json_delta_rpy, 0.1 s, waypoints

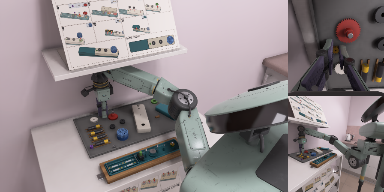R 812 -106 886, 1 -1 -100, -91 42 -1, 10. Base. Camera 38 475 1611, 56 -62 -55, -73 -68 1

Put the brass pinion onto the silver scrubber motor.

{"arm": {"position": {"x": -3.9, "y": -1.5, "z": 13.3}, "rotation": {"roll": 4.1, "pitch": -11.6, "yaw": -0.4}, "grip": 0.06}, "base": {"forward": 0.0, "left": 0.1, "turn_left": 0.0}}
